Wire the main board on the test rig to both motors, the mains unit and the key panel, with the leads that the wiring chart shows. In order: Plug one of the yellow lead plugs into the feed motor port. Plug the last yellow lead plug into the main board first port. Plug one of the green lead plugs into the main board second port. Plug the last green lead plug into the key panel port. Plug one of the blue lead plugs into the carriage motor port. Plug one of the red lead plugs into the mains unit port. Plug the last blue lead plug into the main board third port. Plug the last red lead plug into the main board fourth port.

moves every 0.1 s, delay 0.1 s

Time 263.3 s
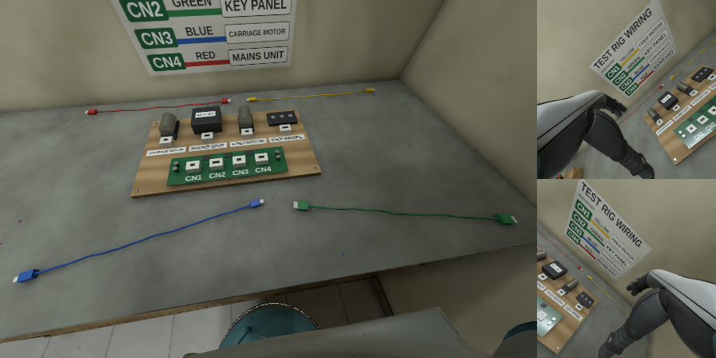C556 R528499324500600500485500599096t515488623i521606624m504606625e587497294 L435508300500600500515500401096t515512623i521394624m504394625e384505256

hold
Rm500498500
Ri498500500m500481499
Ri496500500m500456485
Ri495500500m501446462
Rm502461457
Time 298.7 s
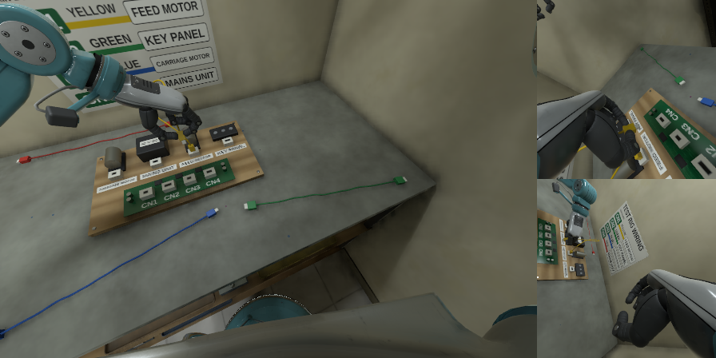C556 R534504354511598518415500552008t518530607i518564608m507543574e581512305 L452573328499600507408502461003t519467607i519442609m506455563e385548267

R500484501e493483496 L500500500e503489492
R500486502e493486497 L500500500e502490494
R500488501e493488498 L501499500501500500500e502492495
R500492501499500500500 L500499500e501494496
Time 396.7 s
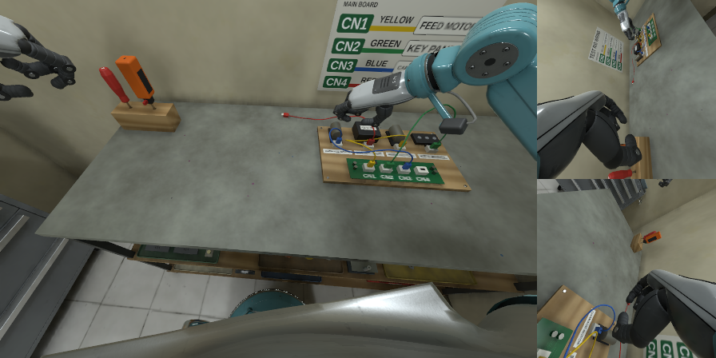C556 R551570338512593535406500533011t517529606i517566608m506543574e620556278 L414539318479593531417500444014t517474606i518433608m506456574e370537247

R496502516493510503500t500496500i499504500
R494503522491514504500
R494504523490515505500i500502500
R495503523490516506500
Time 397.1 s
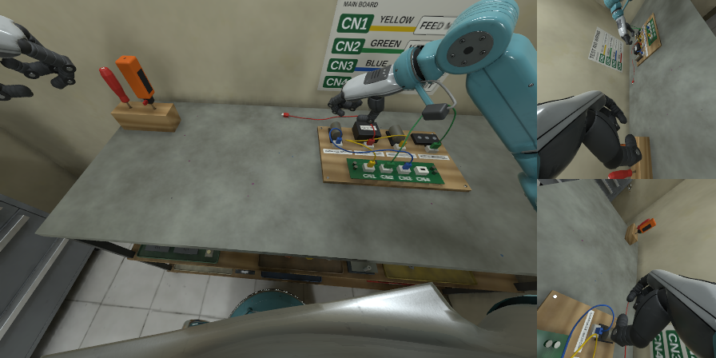C556 R549571344512596523412500547016t517525606i517569608m506544574e615558284 L414539318479593531417500444014t517474606i518433608m506456574e370537247

R495504523491516507500
R495504523491516507500
R495504523491516507500
R495503523492516508500
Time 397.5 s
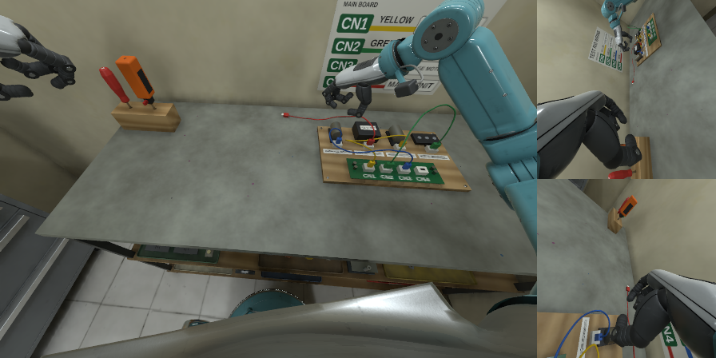C556 R547573355505600505427500568017t517525606i517569608m506544574e606560292 L414539318479593531417500444014t517474606i518433608m506456574e370537247

R495504523493515508500
R496504523493515509500
R496504522493516509500
R496505522494516510500
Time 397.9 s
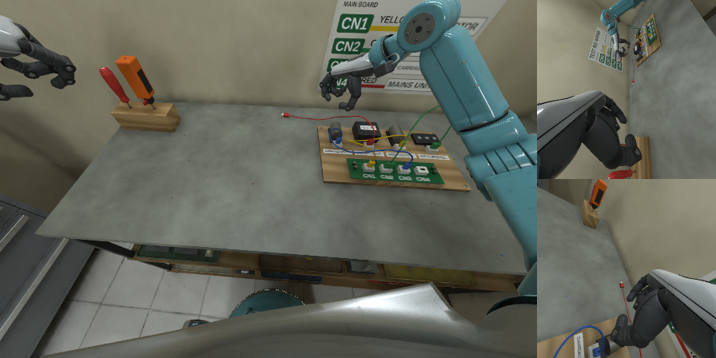C556 R544575364492599493444501583017t517525606i517569608m506544574e600561297 L414539318479593531417500444014t517474606i518433608m506456574e370537247

R495504522495516510500
R496505522496516510500
R496504522496516511500
R496505521497515511500
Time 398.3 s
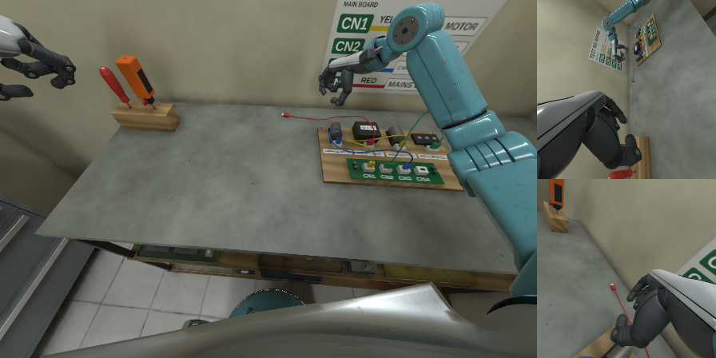C556 R542577373475596490464500593017t517525606i517569608m506544574e595562299 L414539318479593531417500444014t517474606i518433608m506456574e370537247

R496505521497515511500
R496505521498516511500
R496505521498516511500
R495505520499516512500
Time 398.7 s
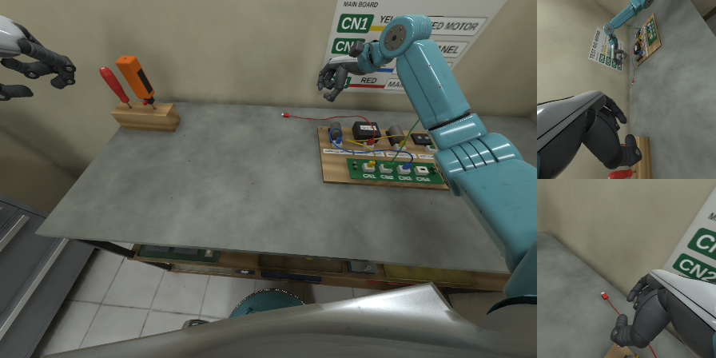C556 R540578382458590494486500599017t517525606i517569608m506544574e591564300 L414539318479593531417500444014t517474606i518433608m506456574e370537247

R496505520500516512500
R496505520500516512500
R495506520501516511500
R493509519502515511500
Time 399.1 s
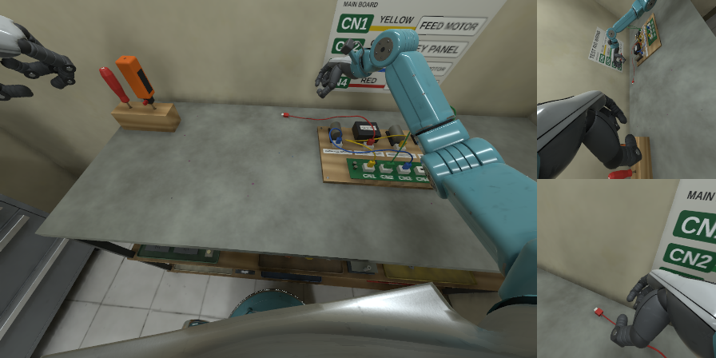C556 R537580391442582505509500600017t517525606i517569608m506544574e587568301 L414539318479593531417500444014t517474606i518433608m506456574e370537247

R492514518502513510500
R489521513501509506500
R488526507
R491518502
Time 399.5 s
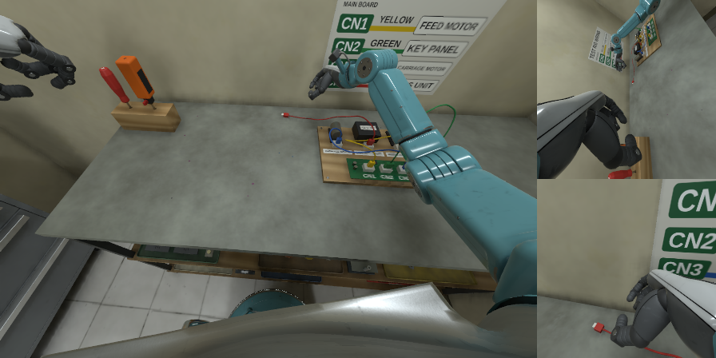C556 R533588397436576514522500598017t517525606i517569608m506544574e582572300 L414539318479593531417500444014t517474606i518433608m506456574e370537247

hold
hold
hold
hold
R491511503
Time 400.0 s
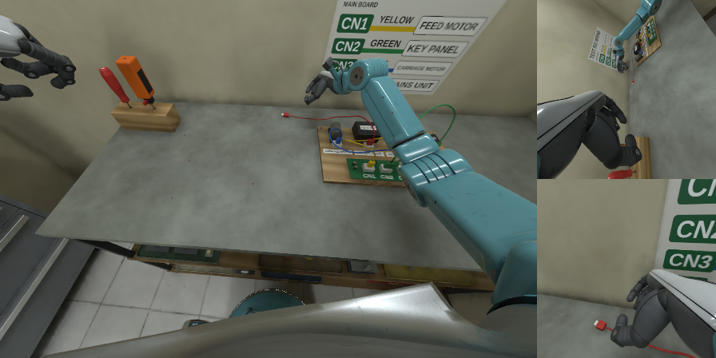C556 R532590397436576514522500598017t517525606i517569608m506544574e581573300 L414539318479593531417500444014t517474606i518433608m506456574e370537247

R482521505
R476527505500501501500
R476527505
R477527505
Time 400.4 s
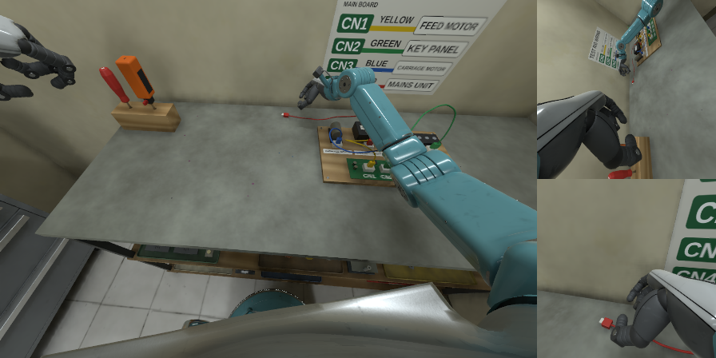C556 R524598399436575514522501597017t517525606i517569608m506544574e574576300 L414539318479593531417500444014t517474606i518433608m506456574e370537247

R479526505
R485523504501501500500
R492519502
R497516501
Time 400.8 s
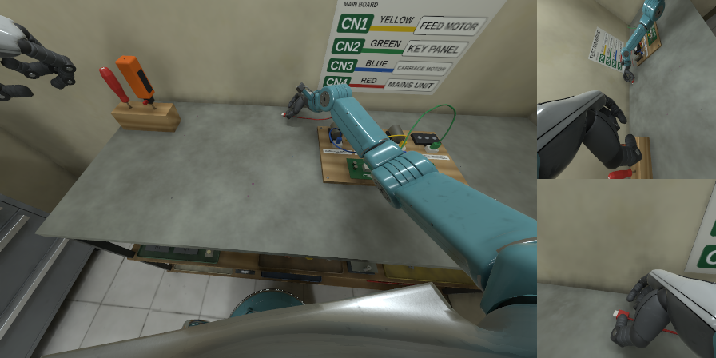C556 R517609401436575515523500597017t517525606i517569608m506544574e567577301 L414539318479593531417500444014t517474606i518433608m506456574e370537247

R499513500
R500508500
hold
R500502500499500499500
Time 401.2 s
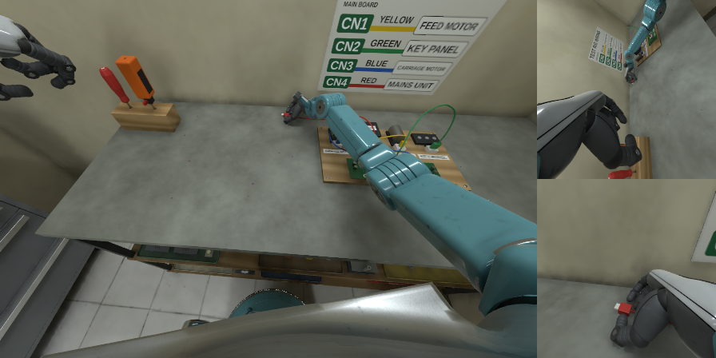C556 R516613401436575516523499597017t517525606i517569607m506544574e566577301 L414539318479593531417500444014t517474606i518433608m506456574e370537247

Rt500499501
hold
hold
Rt500505500i500496500
hold
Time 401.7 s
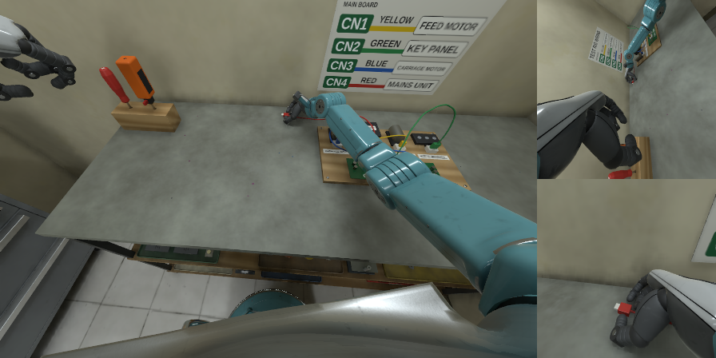C556 R516613401436576515523500597016t518525606i517568607m506544574e566577301 L414539318479593531417500444014t517474606i518433608m506456574e370537247

Ri500495500
Ri501496500
Rt500502500i501496500
Ri501496500
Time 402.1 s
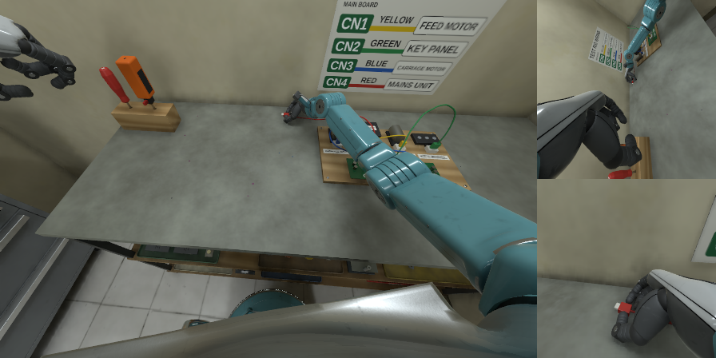C556 R516613401436576515523500597009t518529606i518564607m506544574e566577301 L414539318479593531417500444014t517474606i518433608m506456574e370537247

Rt500503500i500496500
Rt499503500i500496500
R500501499t500501499i500498499
R500501499t500507497i501492497m500500498
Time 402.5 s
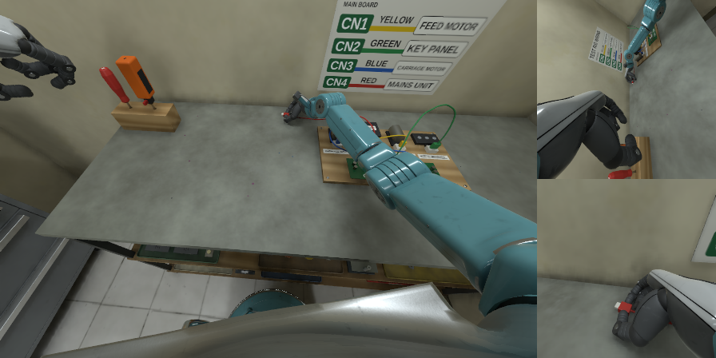C556 R516613401436576515523500597006t518531606i518560608m506544574e566577301 L414539318479593531417500444014t517474606i518433608m506456574e370537247

R500499500t501513494i502487493m500500497
R500494500t501515493i502486492m500500497
R503490499t501514494i503487493m500500497
R507486496t500509496i500491495m500500497
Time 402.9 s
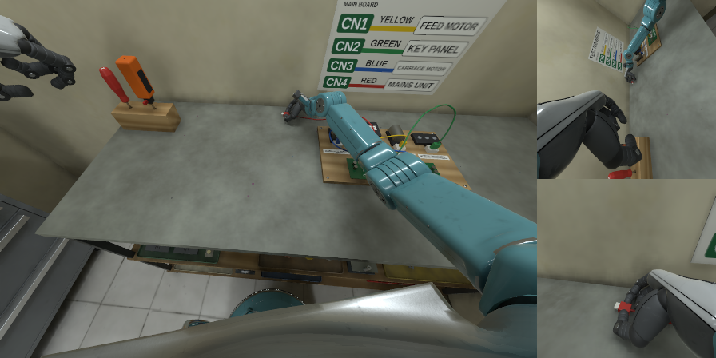C556 R517611400436576515523500597004t518533606i523559608m506544570e567577301 L414539318479593531417500444014t517474606i518433608m506456574e370537247

R511485494t500506497i496493496m500500497e518501497
R512484494t501506497m500500497
R510488496m500500497
R505494498m500500497
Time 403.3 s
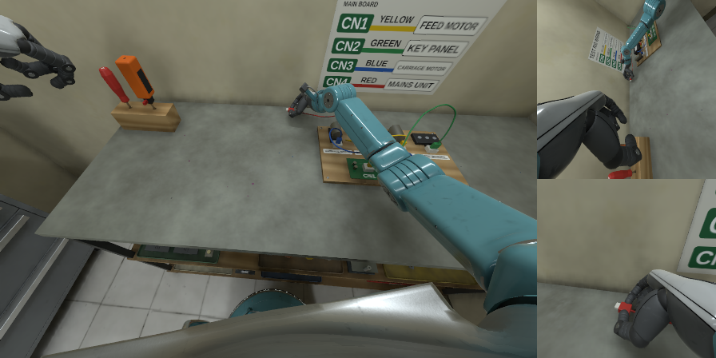C556 R521604398437576515524500597004t518533606i518560608m506544566e573577299 L414539318479593531417500444014t517474606i518433608m506456574e370537247

hold
Rt500506497m500501498
hold
hold
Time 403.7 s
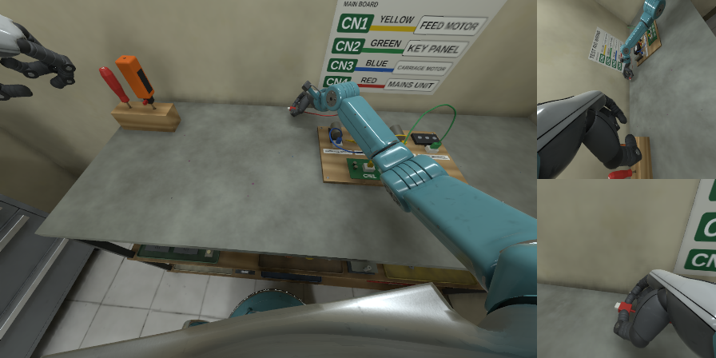C556 R521604398436576515523500597005t517533606i518560608m506545564e573577299 L414539318479593531417500444014t517474606i518433608m506456574e370537247

R505483495500494500500
R511466491500488500500
R517455488500483500500t500506497i502491496m500500499
R519454485500481501500t499508496i502490495
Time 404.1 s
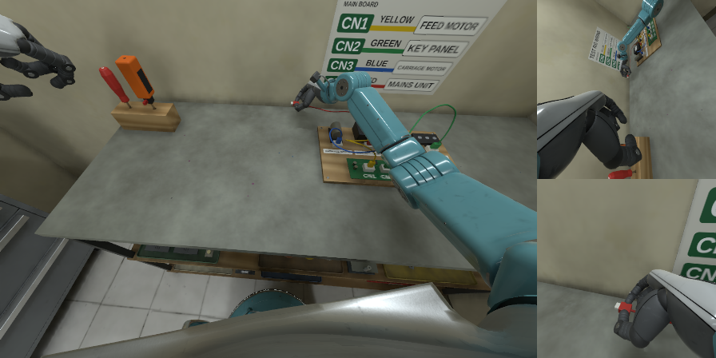C556 R524595395435576508513500599005t517533606i518560608m506545563e577575300 L414539318479593531417500444014t517474606i518433608m506456574e370537247

R522454481500481501500t499510495i502489493
R526458476500481500500t500511494i502487492
R529464472500480499500t501512494i503486492
R531471470500481498500t502514493i504484490
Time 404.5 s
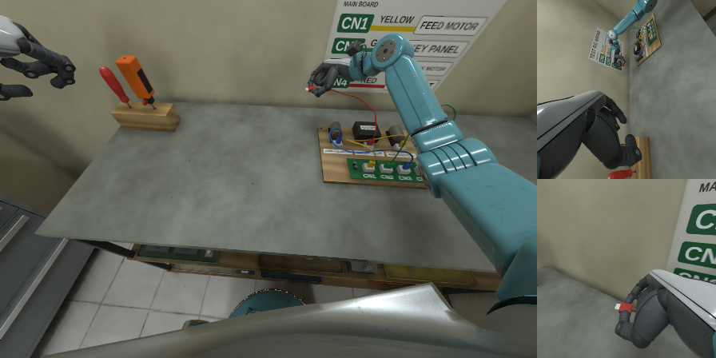C556 R536576384436576489482500598004t516533606i518560608m506545563e588566301 L414539318479593531417500444014t517474606i518433608m506456574e370537247

R529478471501483494500i503484490
R525484474503485489500
R522489475505487486500
R521491475506488486500
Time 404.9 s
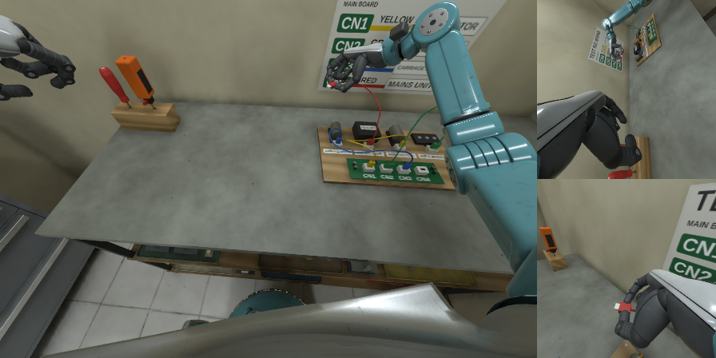C556 R547569373451585480461499592004t516533606i521559608m506545563e597561298 L414539318479593531417500444014t517474606i518433608m506456574e370537247

R521493475506488486500t501514492i500486491
R521494475506488486500
R520495474507488486500
R520496473508488487500
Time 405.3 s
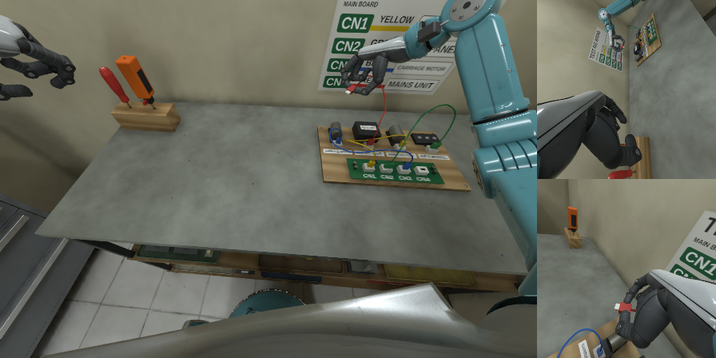C556 R556566362472595483446500584004t515533606i520560608m506545563e605559294 L414539318479593531417500444014t517474606i518433608m506456574e370537247

R519498472509488488500
R519499472509488488500
R518499472509488488500
R518501471510488489500e526491473
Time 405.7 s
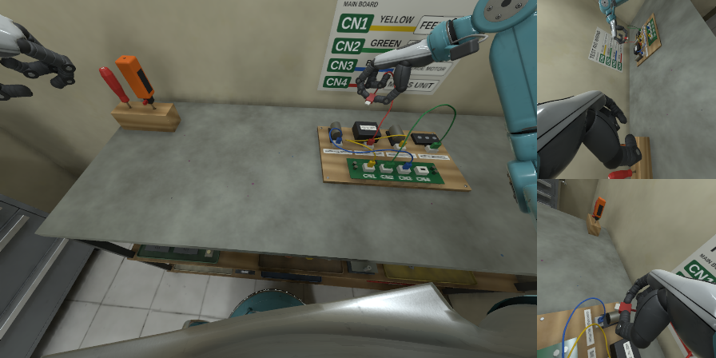C556 R565566351492599493433499574004t515533606i520560608m506545563e614558285 L414539318479593531417500444014t517474606i518433608m506456574e370537247

R518502471510489490500e528491467
R519504470510489490500
R519505470511488490500
R518506471511488491500e532463448
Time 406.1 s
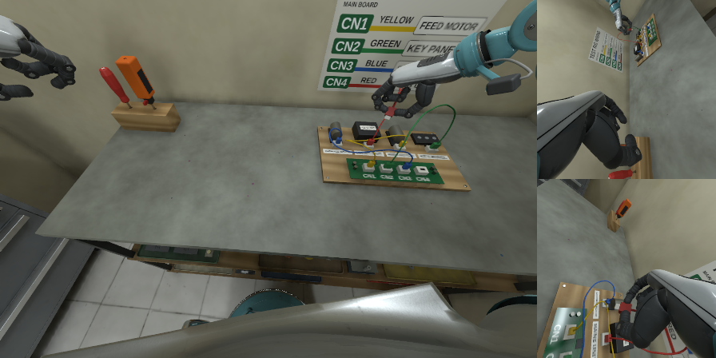C556 R573568339507599510421500562004t515533606i520560609m506545563e626553270 L414539318479593531417500444014t517474606i518433608m506456574e370537247

R514505477509491493500t501512494i501486492e528431448
R508503485507493495500t501510495i500488493e515418457
R507502489506495497500t501511494i500487492e503429468 Le500500500
R508503490505495498500t502513493i500486491e497450475
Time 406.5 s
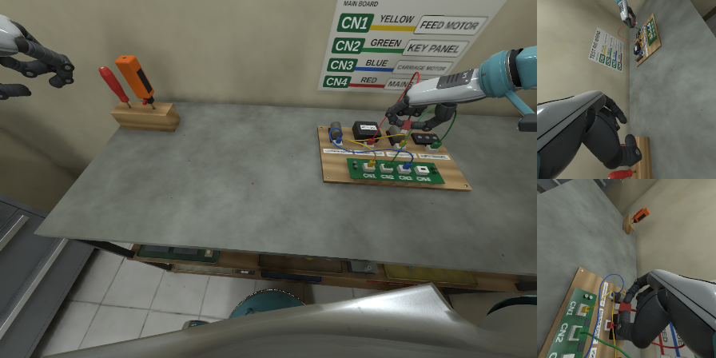C556 R578569331514597522415500552004t515533606i519560609m506545563e633524251 L414539318479593531417500444014t517474606i518433608m506456574e370537247

R513503487507494497500i502484490
R518509482509492496500t501510495i498488493
R523511480512490495500t501506497i498493496
R527513481514489494500t502505497i501492495
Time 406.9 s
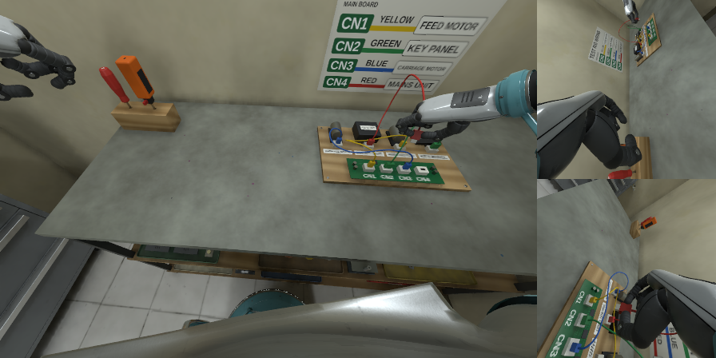C556 R585572325516592536409499542004t514533607i518560609m506545563e632512238 L414539318479593531417500444014t517474606i518433608m506456574e370538247

R529515486514489494500
R530518492514488494500t501505497
R530519497514488495500
R530519501515488496500
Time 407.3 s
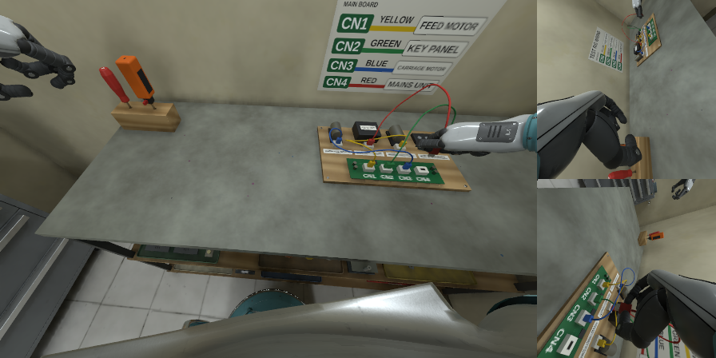C556 R597578322515581557404499526005t515533606i519560608m506545563e632518225 L414539318479593531417500444014t517474606i518433608m506456574e370538247

R530520504515488496500
R529522507515488496500
R525525510513490497500
R515529516508494498500
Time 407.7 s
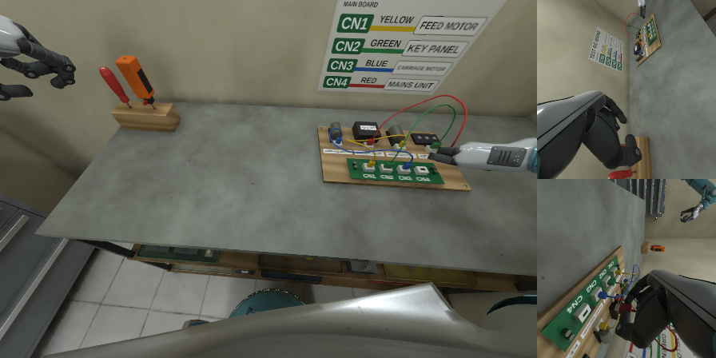C556 R609587326507566575401499510005t515533606i519560608m506545563e634533222 L414539318479593531417500444014t517474606i518433608m506456574e370538247

R507530517
R502526511t501506497i501491495e502515514
R501518503t501508496i501490494e500514504
R500509500e500507501
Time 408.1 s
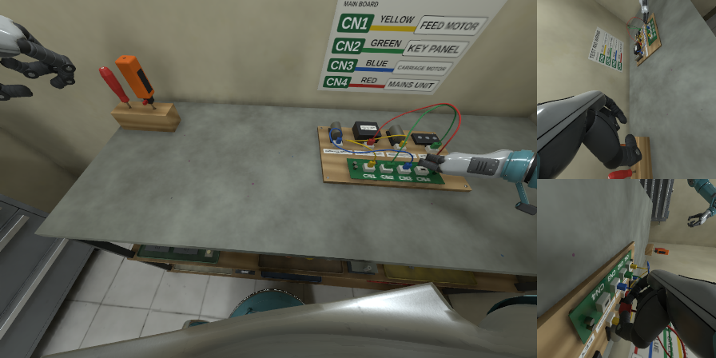C556 R610597330506564577400499508005t515533606i518560608m506545563e635540227 L414539318479593531417500444014t517474606i518433608m506456574e370538247

Rt501505497i502492495
hold
hold
hold
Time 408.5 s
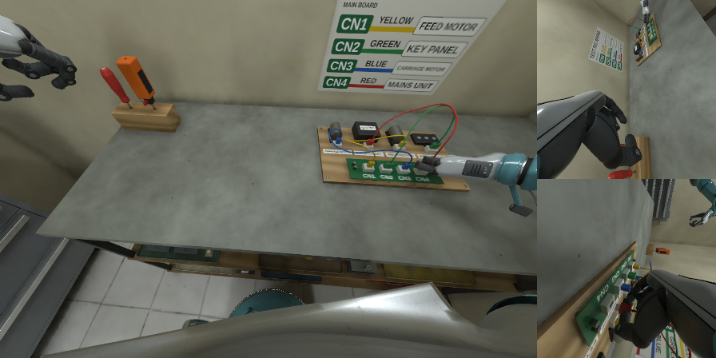C556 R610598331506564577400500508005t515533606i519560608m506545563e635540228 L414539318479593531417500444014t517474606i518433608m506456574e370538247

hold
hold
hold
hold
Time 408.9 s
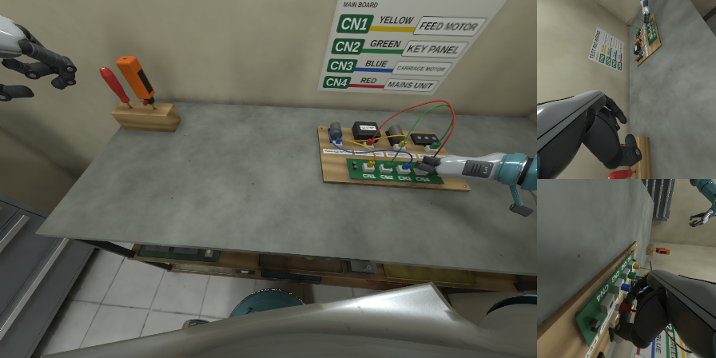C556 R610598331506564576400500508005t515533606i519560608m506545563e635540228 L414539318479593531417500444014t517474606i518433608m506456574e370538247

hold
hold
hold
hold
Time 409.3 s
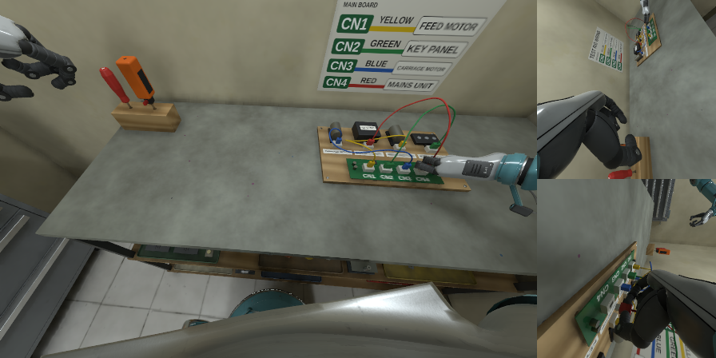C556 R610598331506564576400500508005t515533606i519560608m506545563e635540228 L414539318479593531417500444014t517474606i518433608m506456574e370538247

hold
R500502499499499501500
R501503499497498503500
R501504499496498504500
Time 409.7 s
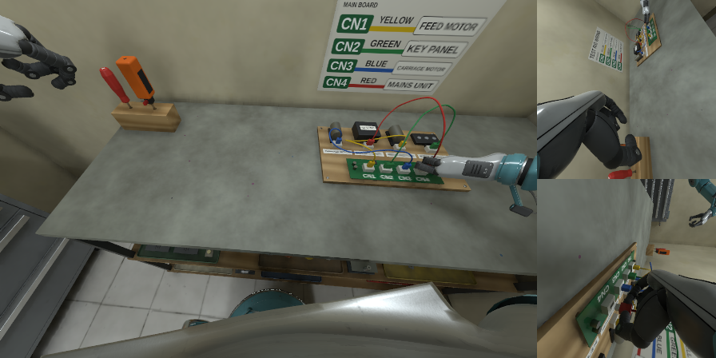C556 R611599330504566575400498507005t515533606i519560608m506545563e635541229 L414539318479593531417500444014t517474606i518433608m506456574e370538247

R500504499497498503500
R500504499498499502500
hold
R500502501
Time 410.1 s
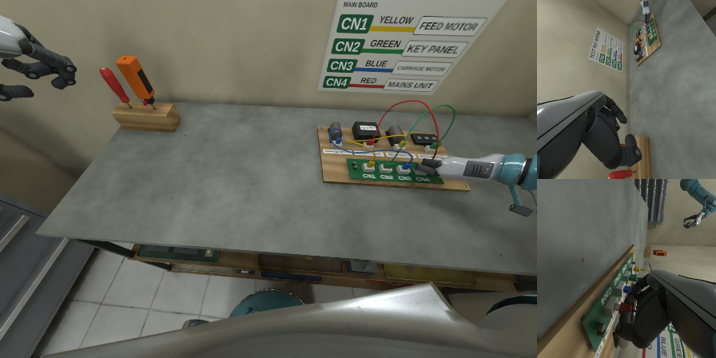C556 R610600330501568573400495506005t515533606i519560608m506545563e635541230 L414539318479593531417500444014t517474606i518433608m506456574e370538247

R499501502
R499502502
R499502502500501500500t501507497i501490495
R500503500500504501500t501506497i501491495
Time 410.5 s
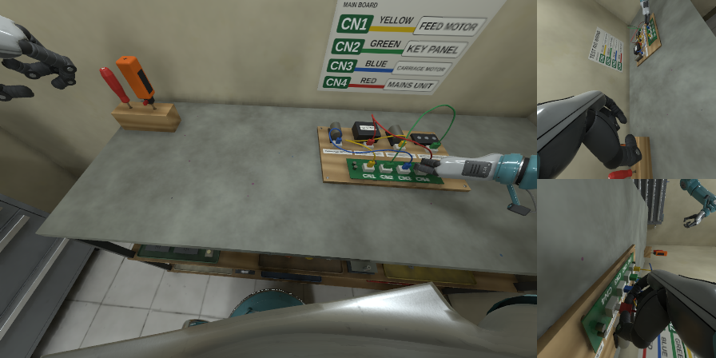C556 R610601331501568573400495506005t515533606i519560608m506545563e635541231 L414539318479593531417500444014t517474606i518433608m506456574e370538247

R500504498500506502500t501508496i501490494
R500504498500501503500t501506497i501491495e499508496 Le500499500
R500504498500495503500t502508496i502489494e499510502
R500504499500497502500t503509496i503488493
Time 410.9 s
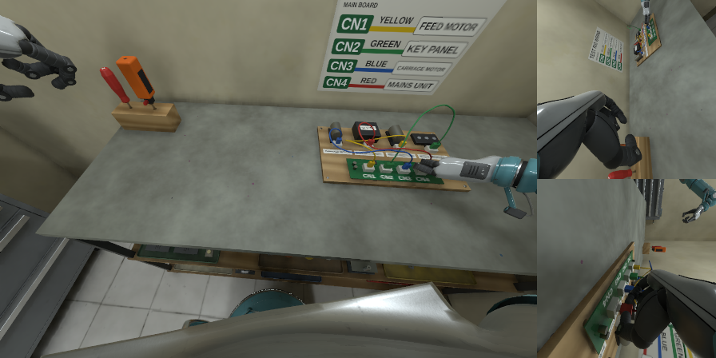C556 R610601330501568573401492509005t514533606i518560608m506545563e635542230 L414539318479593531417500444014t517474606i518433608m506456574e370538247

R500505499500503501500t503510495i503486492
R500504499500504501500t503512494i502485491
Rt503513493
hold
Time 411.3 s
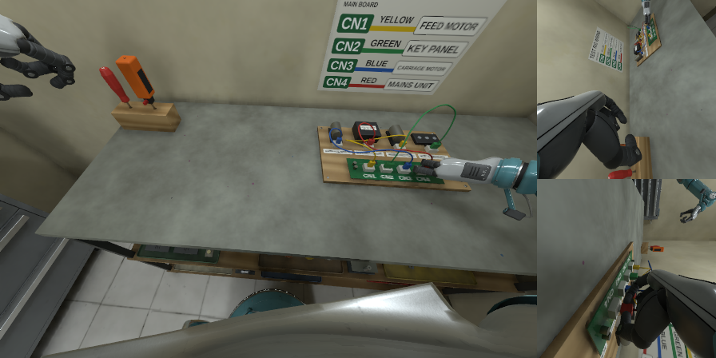C556 R610602330501568573401490510004t512533606i520560608m506545563e634543229 L414539318479593531417500444014t517474606i518433608m506456574e370537247

hold
Rt505513493
R500503500
R500504500
R500506500
R500508501499500500500
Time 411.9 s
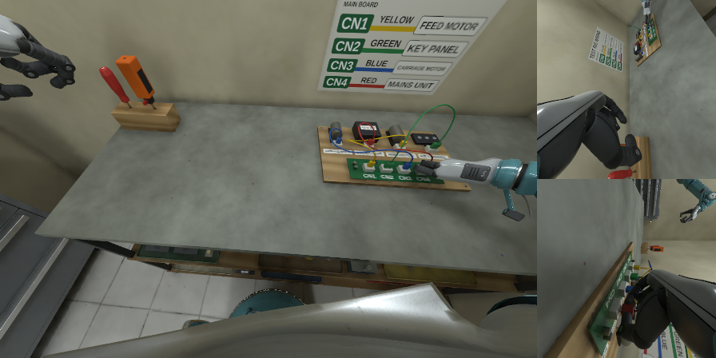C556 R610602330501568574401490510004t512533606i519560608m506545563e635544229 L414539318479593531417500444014t517474606i518433608m506456574e370537247

R500509501
R500507500
R500507500
hold
